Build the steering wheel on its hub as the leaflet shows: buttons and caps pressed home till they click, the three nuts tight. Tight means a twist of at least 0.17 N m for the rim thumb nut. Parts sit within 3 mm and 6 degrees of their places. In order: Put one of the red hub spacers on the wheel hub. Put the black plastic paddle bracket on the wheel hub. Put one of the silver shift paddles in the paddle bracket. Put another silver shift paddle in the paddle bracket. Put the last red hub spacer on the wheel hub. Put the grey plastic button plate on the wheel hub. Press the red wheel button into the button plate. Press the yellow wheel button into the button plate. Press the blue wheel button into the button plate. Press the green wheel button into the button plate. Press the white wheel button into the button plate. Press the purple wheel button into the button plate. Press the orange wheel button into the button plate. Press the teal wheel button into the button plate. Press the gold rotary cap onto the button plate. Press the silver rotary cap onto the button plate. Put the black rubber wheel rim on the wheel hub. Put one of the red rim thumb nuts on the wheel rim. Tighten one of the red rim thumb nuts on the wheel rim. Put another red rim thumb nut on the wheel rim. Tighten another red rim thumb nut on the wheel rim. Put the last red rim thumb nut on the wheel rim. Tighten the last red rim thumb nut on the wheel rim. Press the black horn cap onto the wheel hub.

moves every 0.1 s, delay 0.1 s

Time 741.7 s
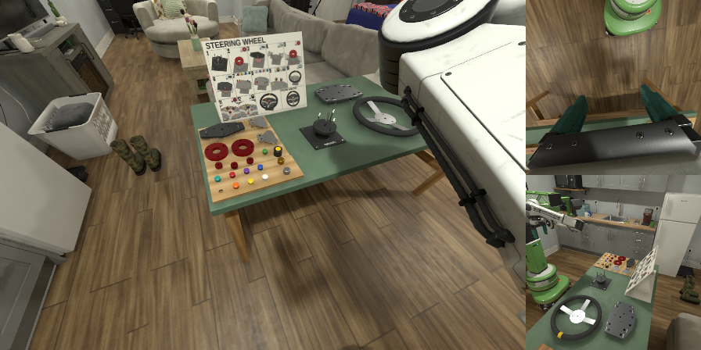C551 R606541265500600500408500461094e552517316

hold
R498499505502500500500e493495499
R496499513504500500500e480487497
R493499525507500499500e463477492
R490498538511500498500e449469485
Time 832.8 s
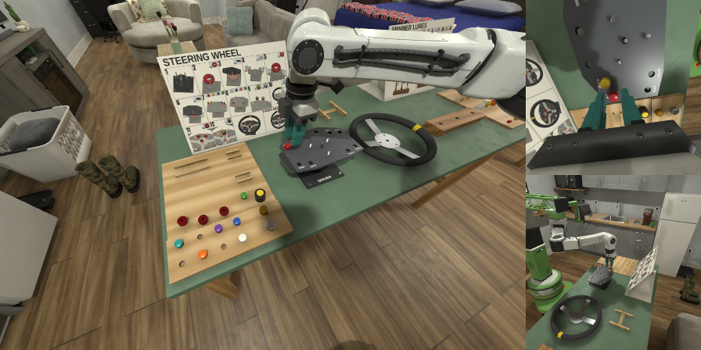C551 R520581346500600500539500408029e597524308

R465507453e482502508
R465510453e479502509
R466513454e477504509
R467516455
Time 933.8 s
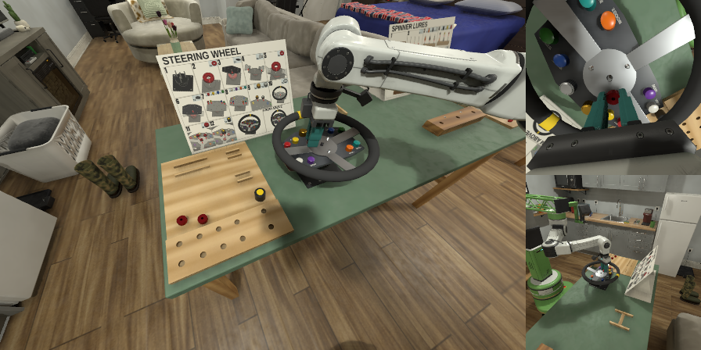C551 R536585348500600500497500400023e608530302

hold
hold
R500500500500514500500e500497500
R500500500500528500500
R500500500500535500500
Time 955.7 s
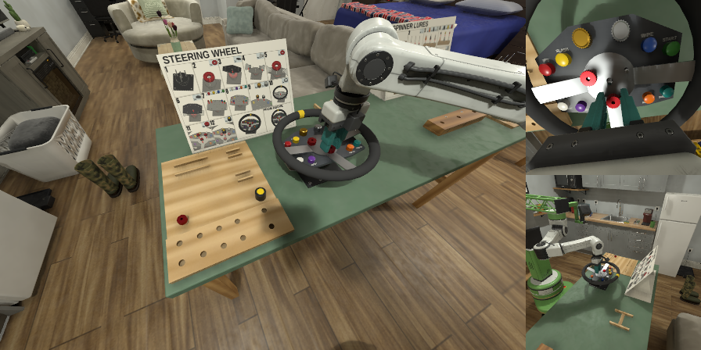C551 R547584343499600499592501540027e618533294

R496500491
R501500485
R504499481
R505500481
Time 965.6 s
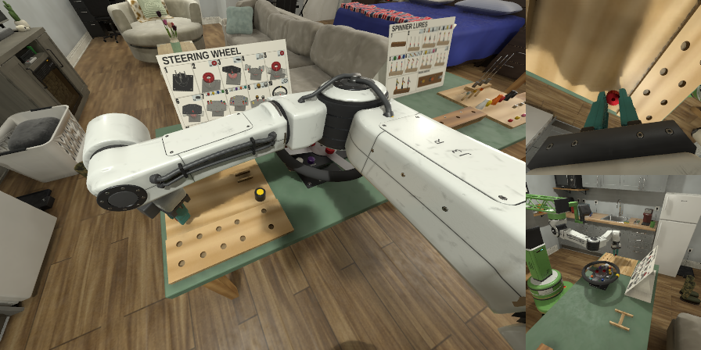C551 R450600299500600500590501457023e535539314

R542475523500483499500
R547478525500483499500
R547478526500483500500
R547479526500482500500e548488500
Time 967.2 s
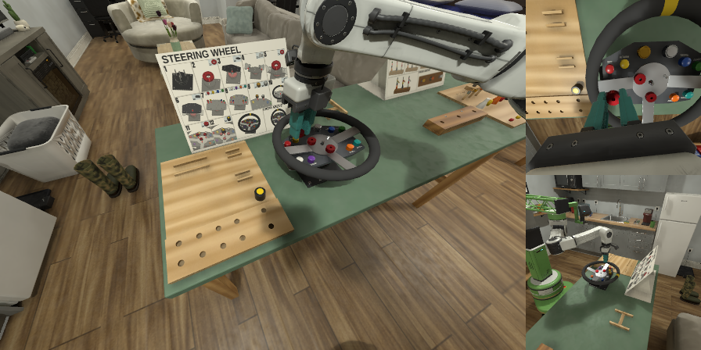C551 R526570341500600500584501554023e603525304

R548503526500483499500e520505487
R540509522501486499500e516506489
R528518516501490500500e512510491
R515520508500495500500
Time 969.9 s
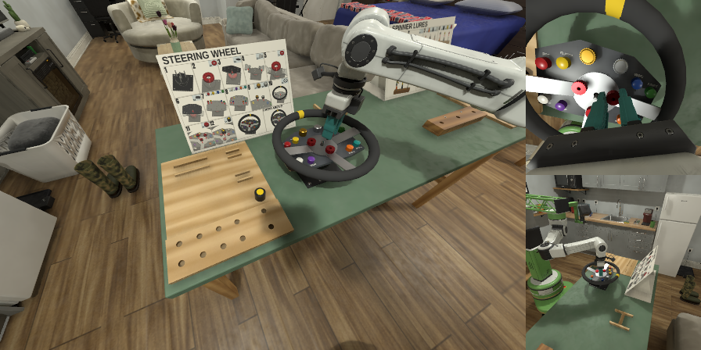C551 R550583354500600500566500575023e613534298

R500502500
hold
hold
R500501500500524500500
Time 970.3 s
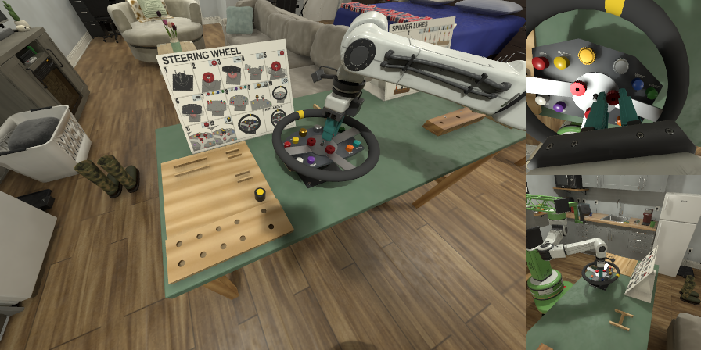C551 R550584354500600499566500575023e613535297

R500501500500548500500e500500500
R500501500500560500500
R500501500500561500500
R500501500500561500500e501503499
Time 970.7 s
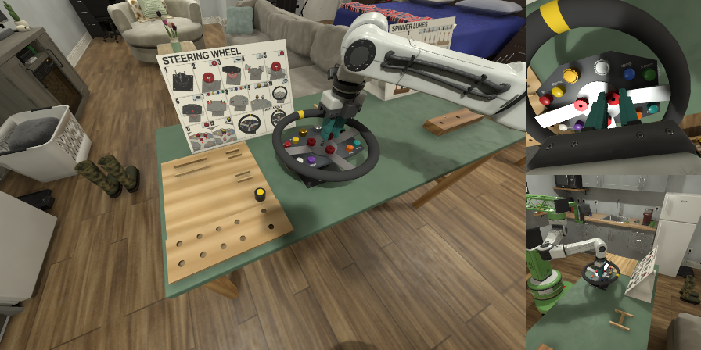C551 R550584354500600499598500519023e613535297

R500501501500561499500
R500501501500561499500
R500501500500561500500e500502500
R500501500500561500500
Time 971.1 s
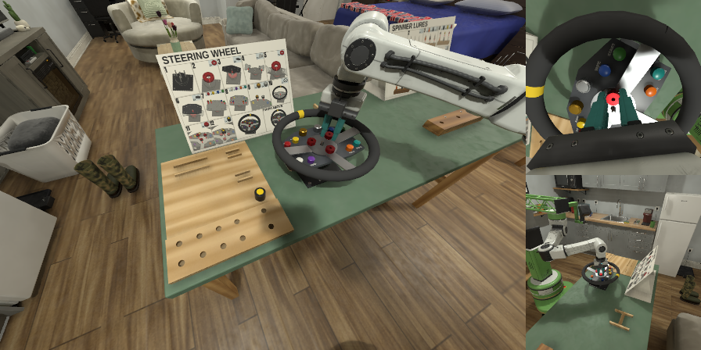C551 R550584354500600500578500437023e613537297

R500501500500561499500
R500501500500561500500
R500501500500561500500e499503500
R500501500500561500500e500498500
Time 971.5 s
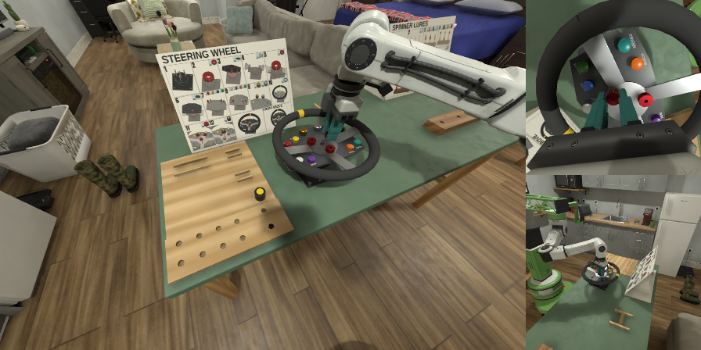C551 R549583354499600500502500400023e613538297

R500501500500557500514e503487499
R500501500500536500503
R501501500500511500500
R500500500500482500500e499497501
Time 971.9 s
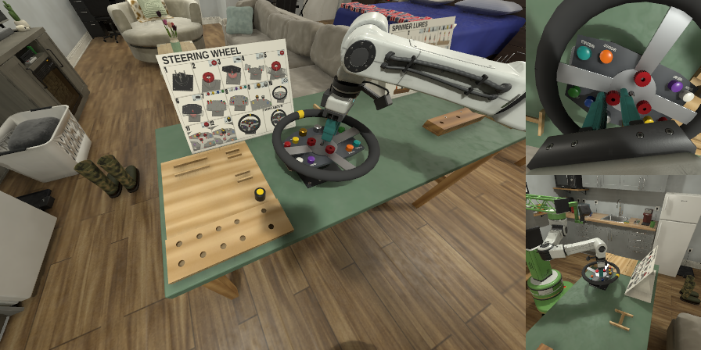C551 R549584354500600500442500419031e614535297

R500499500500461500500
R500499500500452500500
R500500500500450500500e499497501
R500499500500450500500
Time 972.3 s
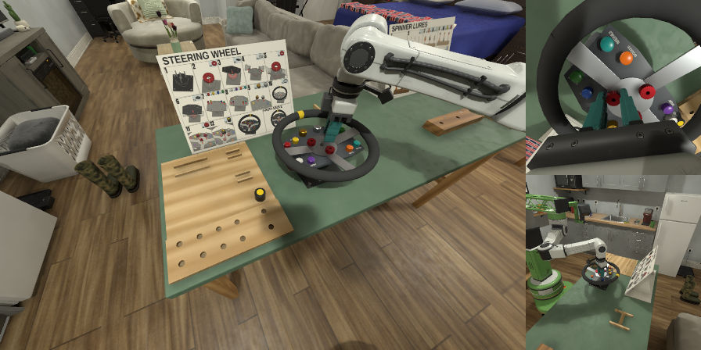C551 R550585354499600500492500400026e614535297

R500500499500450500500
R500500499500450500500e500499500
R500499500501454500500
R500499500501471500500
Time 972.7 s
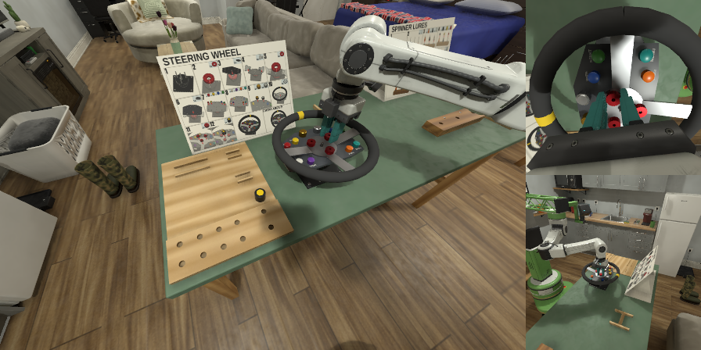C551 R550585354500600500560500420026e614535297

R500500500500489500500
R500500500
R500500500500500500500
hold
R501499498
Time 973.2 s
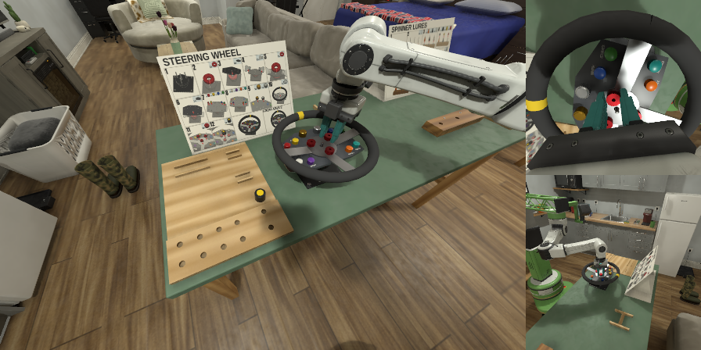C551 R550585354500600500573500431026e614535297

R503499496
R507499499
R511499505
R511499510
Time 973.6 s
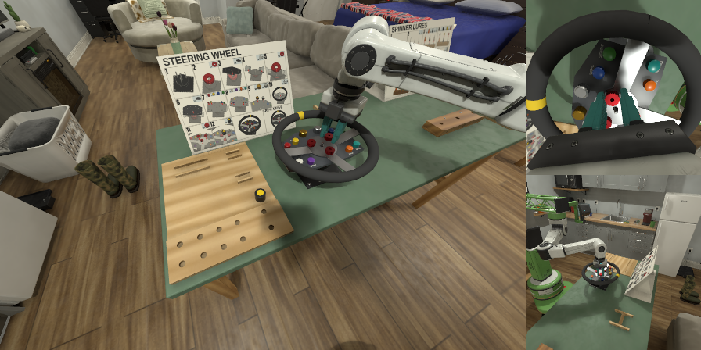C551 R550585354499600500573501431027e614535296

R503499511e494496505
R494499505e493496506
R488500496e495498504
R485500489e499500501
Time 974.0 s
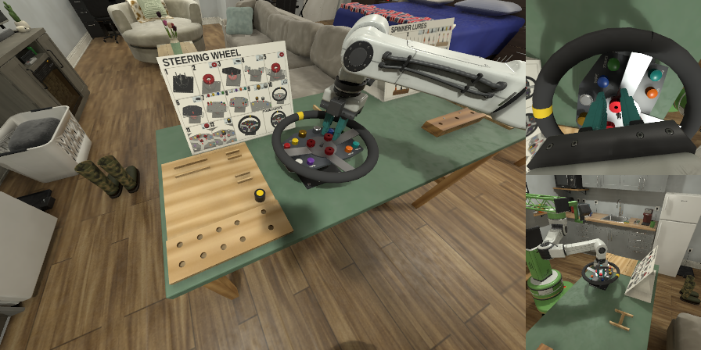C551 R552585357500600500573500431027e613534298

R483500487
R488500488
R497499489
R506499495
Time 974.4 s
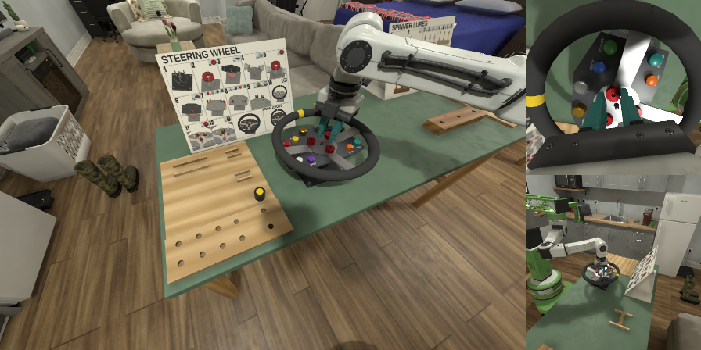C551 R547584352501600500573499431027e613533298

R512500504
R515500510
R517500512
R512500512
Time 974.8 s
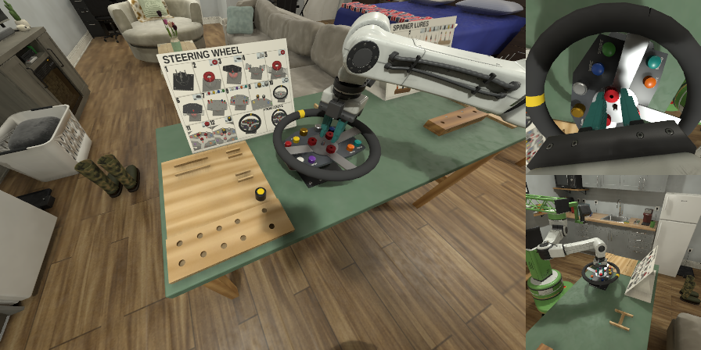C551 R550584353499600500573501432027e615533296

R503499511
R494499505
R488500496
R484500489e496497503
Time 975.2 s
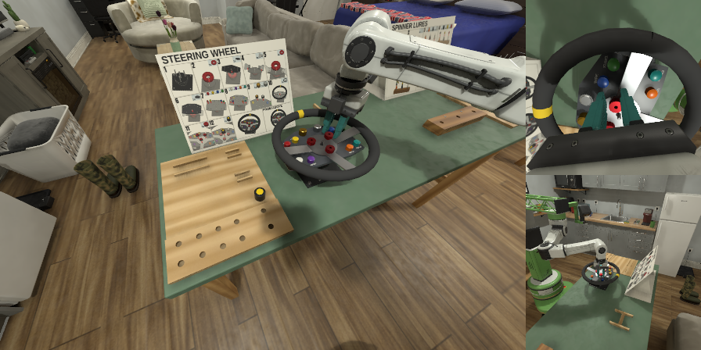C551 R552584357500600500573500431027e613533298

R483500487
R488500488
R497500489
R506499495
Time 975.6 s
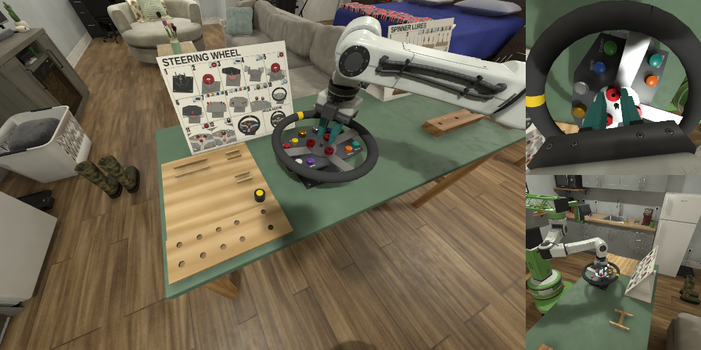C551 R547585353501600500573499431027e613534298

R512499503
R515499510
R517499512
R512499512
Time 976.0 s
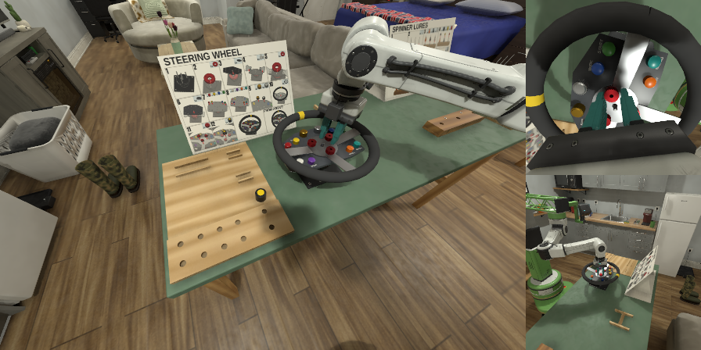C551 R549585353499600500573501432027e615535296

R503499511
R494499505
R488500496
R485500489e498497502
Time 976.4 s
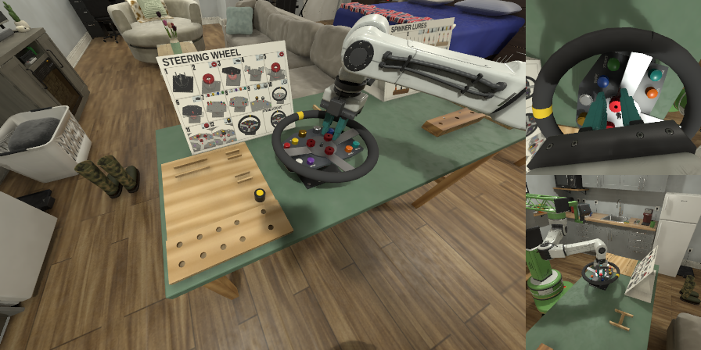C551 R552585357500600500573500431027e613535298

R483500487
R488499488
R497499489
R506499495
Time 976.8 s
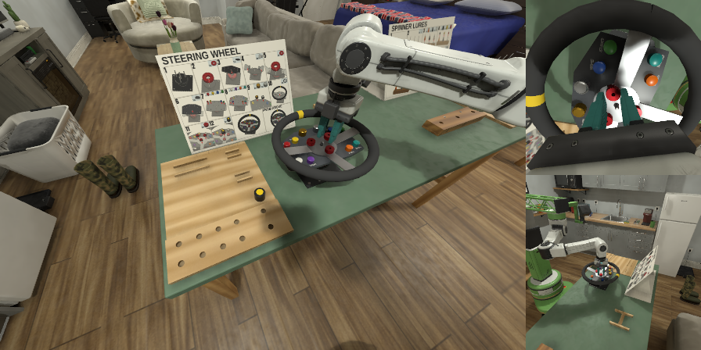C551 R547584353501600500573499431027e613533298

R512500504
R515500511
R517500513
R511500512
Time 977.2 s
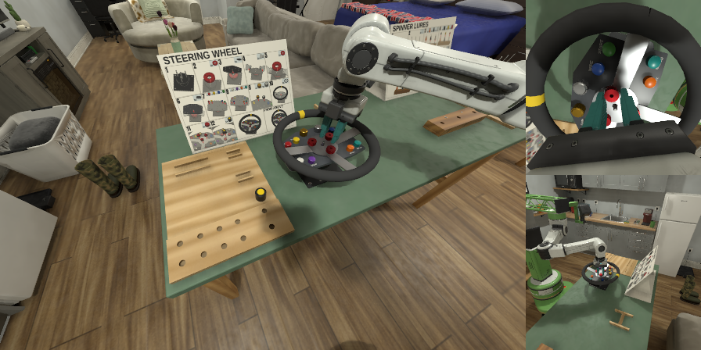C551 R550584353499600500573501432027e615534296

R502500510
R494500504
R488500496
R485499490
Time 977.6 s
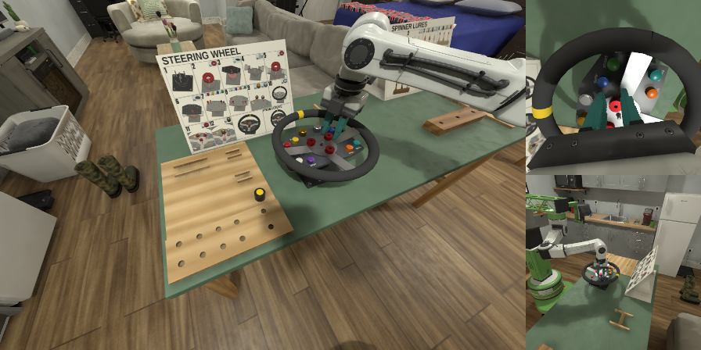C551 R552584357500600500573500431027e613534298

R483499487e499497501
R488499488
R497499489
R503499492
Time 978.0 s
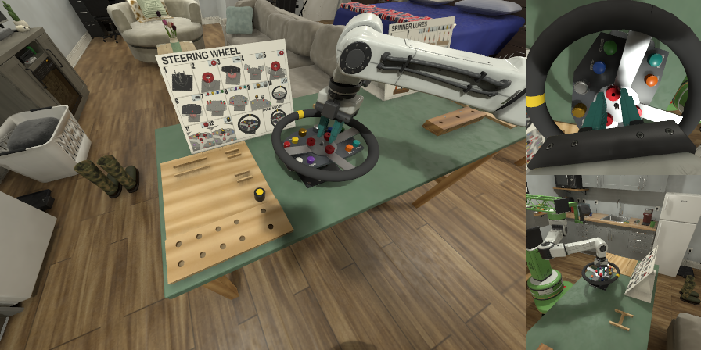C551 R547584352501600500573499431027e613533298

hold
hold
R503500498
hold
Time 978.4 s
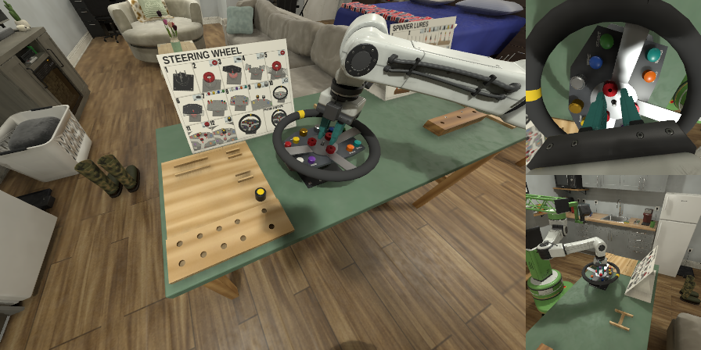C551 R547584351499600501573501432027e615533296

R504500499
R508500504
R514500509
R517500512
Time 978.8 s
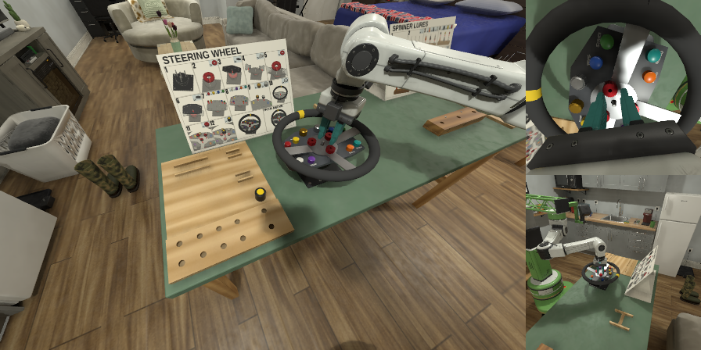C551 R548584351499600501573501432027e615534296

R516500512
R508500511
R498500508
R490500500
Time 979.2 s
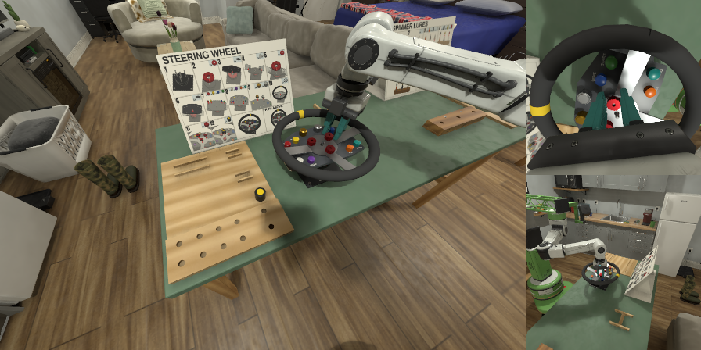C551 R552584357499600500573501431026e614534297

R487499492
R484499488
R485499488
R492499488e504498497
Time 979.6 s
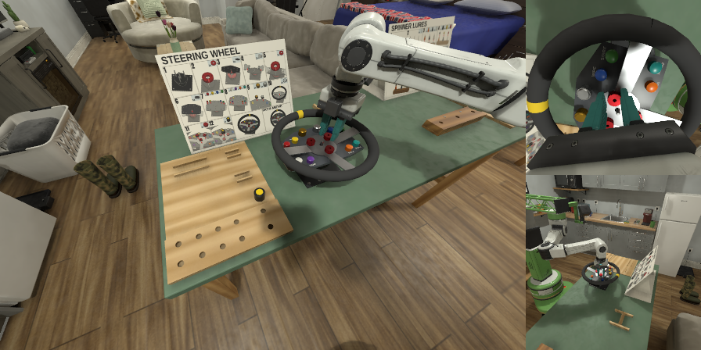C551 R549584354501600500573499431027e613534298

R502499491
R510499499
R513500508
R516500512
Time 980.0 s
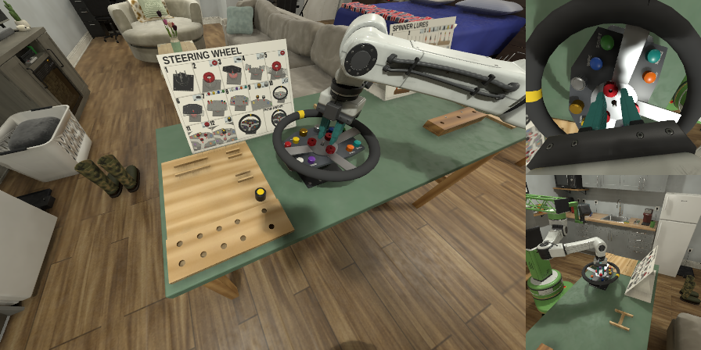C551 R548584351499600500573501432027e615533297

R515500512
R508500511
R499500509
R491500501
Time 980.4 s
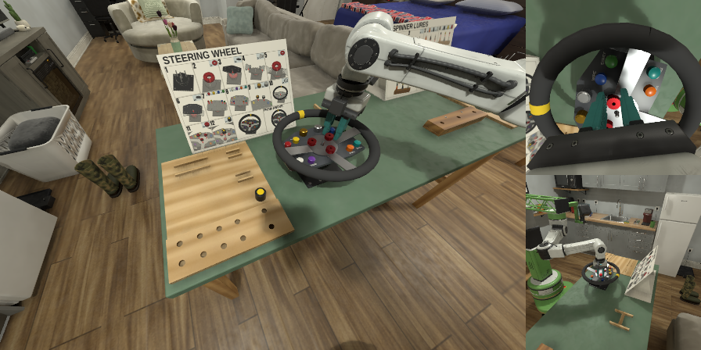C551 R552584356499600500573501432027e614534297

R487500493
R483500488
R483500486
R491500487e504498497
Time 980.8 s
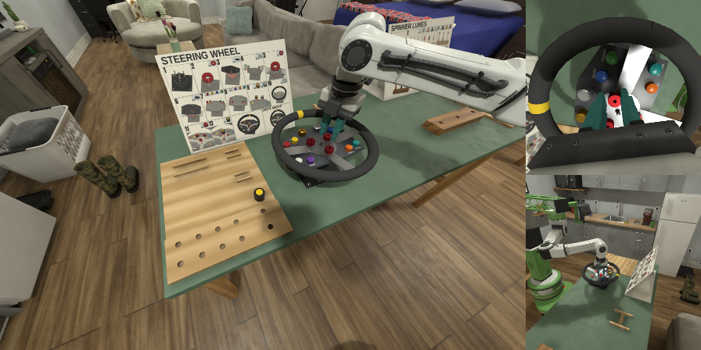C551 R549584355501600500573499431027e613534298

R501499490
R509499498
R512499507
R509500509
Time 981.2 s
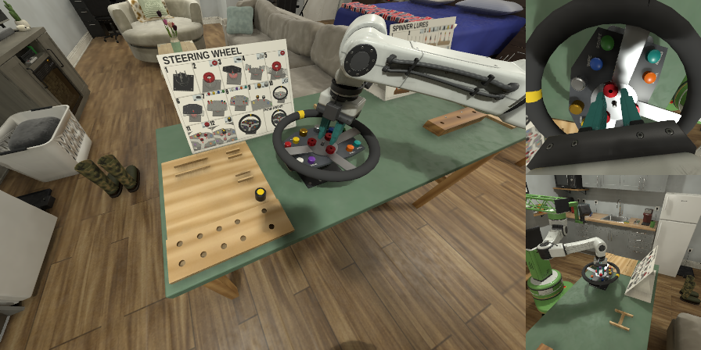C551 R548584351500600500573501432027e615533297

R503500506500501499486
R500500503
R499500501500500499500
hold
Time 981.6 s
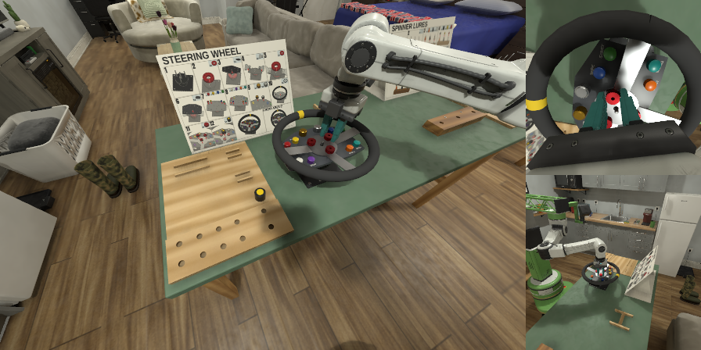C551 R550584354499600500573501431026e614534297

hold
hold
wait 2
R500500500500515500500
R500500500500530500500
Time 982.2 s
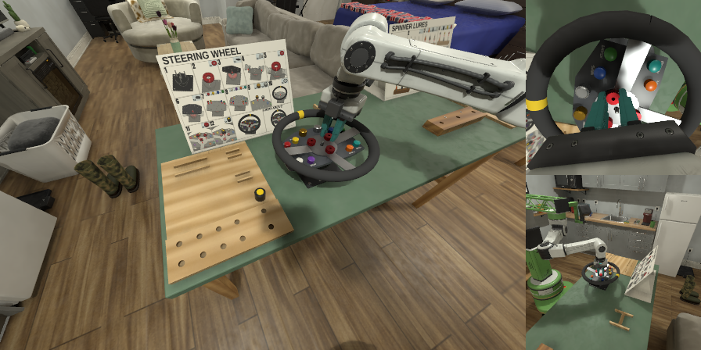C551 R550584354500600500572500430023e614534297

R500500500500538500500e500500500
R500500500500491500500
hold
hold
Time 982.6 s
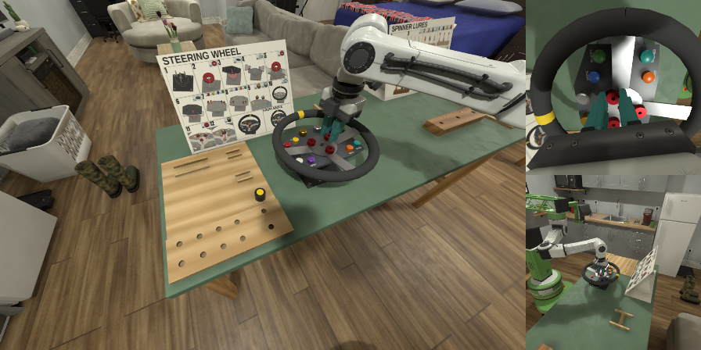C551 R550585354500600500562500421023e614534297

hold
hold
R500500500500516500500
R500500500500529500500
R500500500500524500500
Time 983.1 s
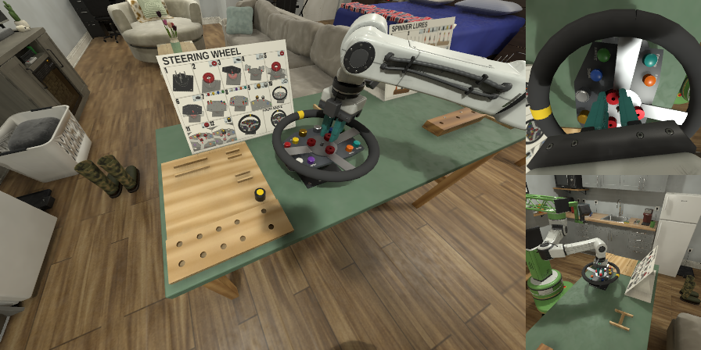C551 R550585354500600500558500418023e614535297

hold
R500500500500503500500
hold
hold
R500500500500517500500e499497501
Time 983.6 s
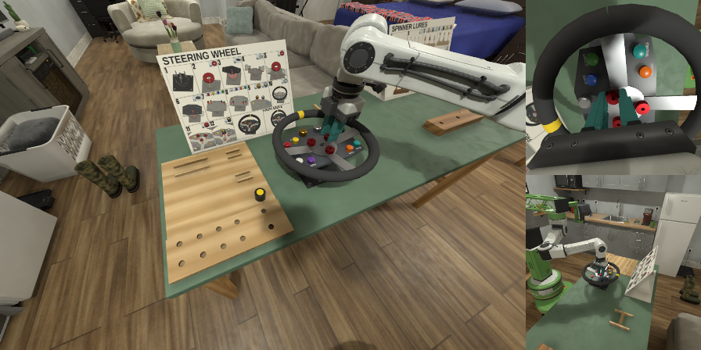C551 R550585354500600500540500408023e614535297

R500500500500533500500
R500500500500541500500
R500500500500539500515e499501501
R500500500500525500507
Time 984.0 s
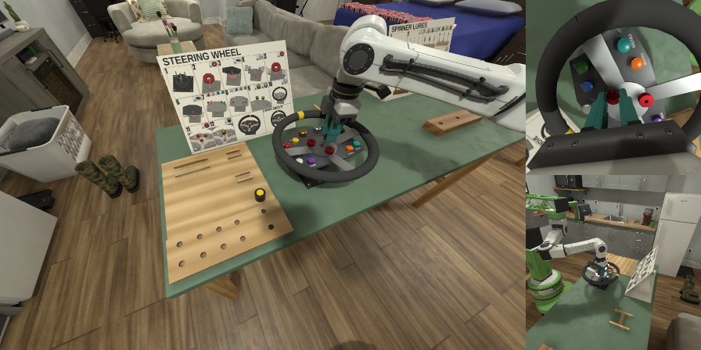C551 R550585354500600500504500400023e614536297

R500499500500510500500
hold
hold
hold
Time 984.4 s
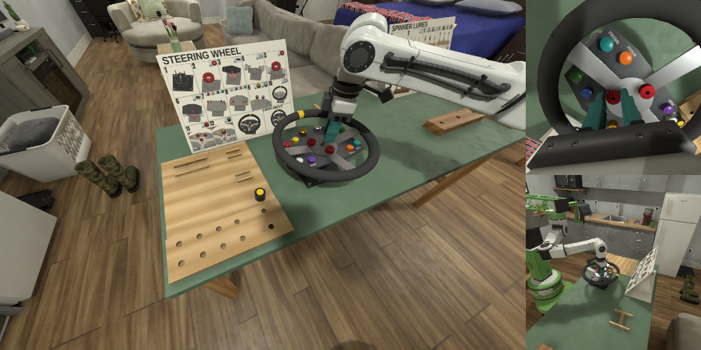C551 R550584354500600500482500402028e614535297

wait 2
R500491500
R499481499500502500500
R495472495500511500500
R487471490500521500516
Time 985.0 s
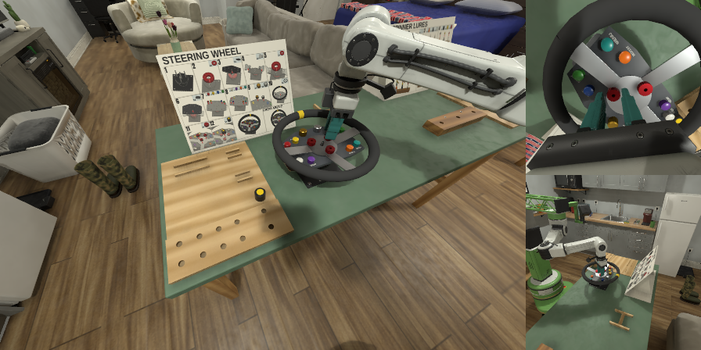C551 R550582354500600500482500402030e613533297

R473480481500530500500
R461493472500537500500e490480507
R455501467499540500500e485481510
R454501466499541500500e481486512
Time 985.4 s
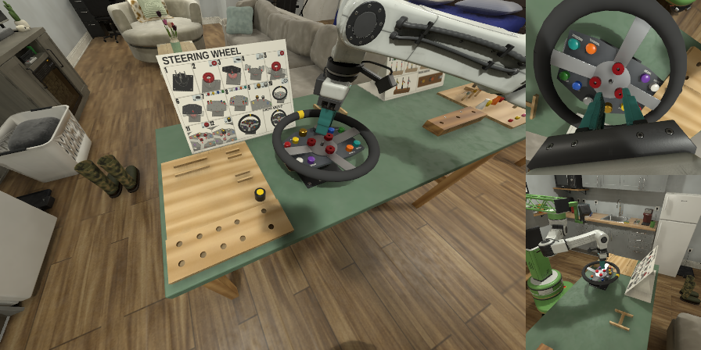C551 R541573348500600500450500413033e610527300

R453502466500541500500
R454501466500541500500
R455504467500542501500
R456509468500543501500
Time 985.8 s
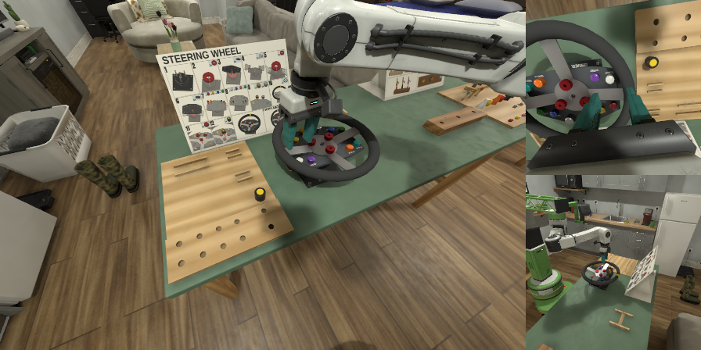C551 R520573333501600500407501462046e601522306

R461522471500543501500e472504513
R467534476500543501500e475511511
R476540482499540501500
R483539487499534500500
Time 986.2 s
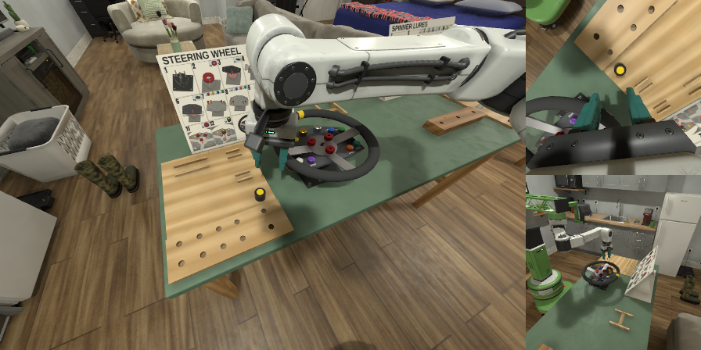C551 R503582321500600501403500523046e589524311

R491530493500525500500
R496519497501515501500
R499509499500508501500
R500504500500504500500
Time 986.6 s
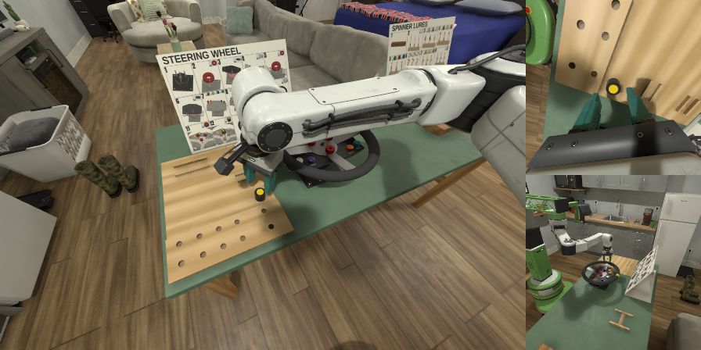C551 R498595317500600500418500558046e584532313

R500501500
hold
hold
hold
R500505500
